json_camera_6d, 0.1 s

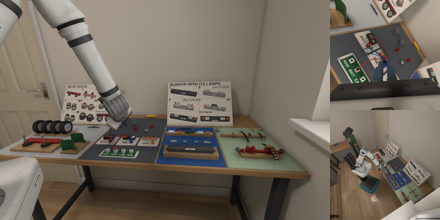R -208 68 722, -18 39 90, 52 -74 43, 9. Base. Camera 425, -4 -95 -32
{"arm": {"position": [-0.208, 0.068, 0.722], "rotation": [-0.835, -0.545, 0.072, 0.520, -0.740, 0.428], "gripper": 0.009}, "base": [0.000, 0.000, 0.000]}

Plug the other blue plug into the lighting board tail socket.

{"arm": {"position": [-0.190, 0.086, 0.707], "rotation": [-0.675, -0.721, 0.157, 0.712, -0.581, 0.394], "gripper": 0.000}, "base": [0.000, 0.000, 0.000]}
